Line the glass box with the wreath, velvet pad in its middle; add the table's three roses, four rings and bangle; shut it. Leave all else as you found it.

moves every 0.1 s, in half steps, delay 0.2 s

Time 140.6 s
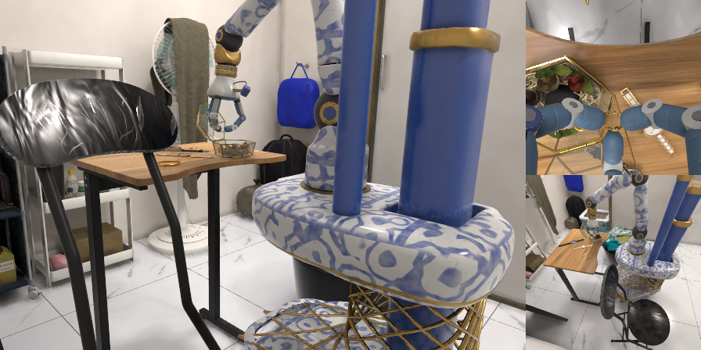C512 R472527529490599495403489477015t500483632i513508632m487507632e530427483

R510520518
R504508506
R500502500500500500500
R500500500
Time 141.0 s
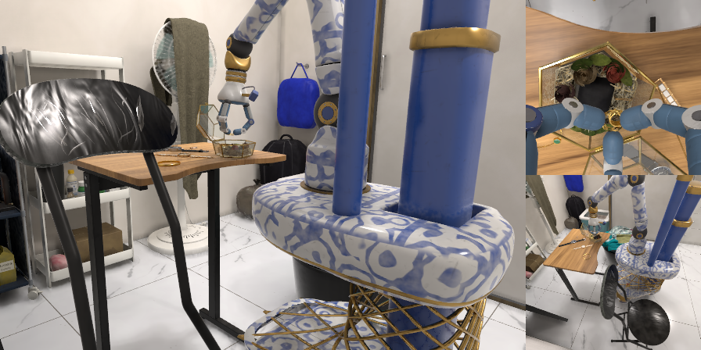C512 R476531536490599494402489481015t500483632i513508632m487507632e528428486

hold
R500502500
R502518498
R502534498
R502538498
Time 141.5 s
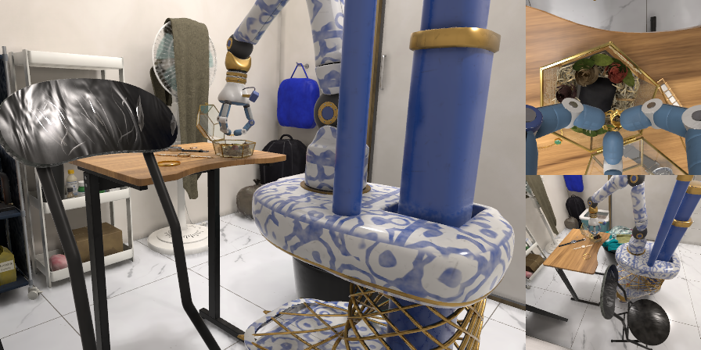C512 R476531536490599494402489481015t500483632i513508632m487507632e527428486

R502532500t500503499i496497498m504496497
R502518500t500501499i499499499m501499499
Rt500499500i501500500m500501500
Ri501501500m499501501
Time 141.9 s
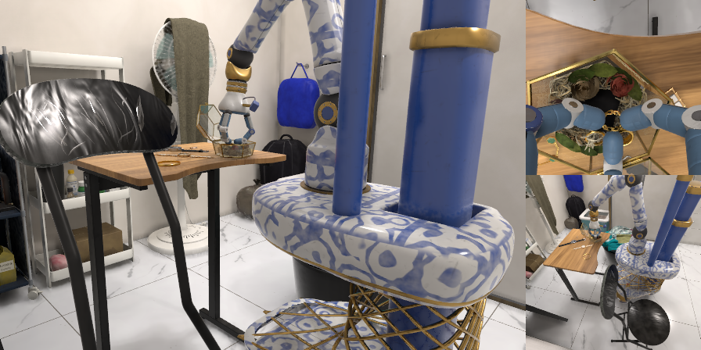C512 R476539536490599494402489481015t500483632i513507632m487507632e525429488

Rt500498500i502502500m498502501
Rt500497500i503502500m496502501
Rt500498500
Rm496502500
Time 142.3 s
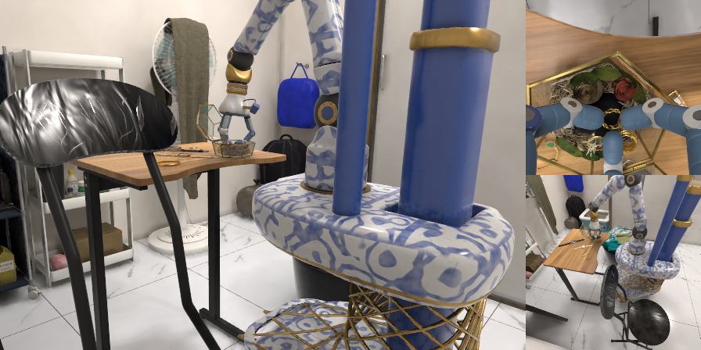C512 R476539536490599494402489481018t500481632i515508632m487508632e525429488

hold
hold
hold
hold
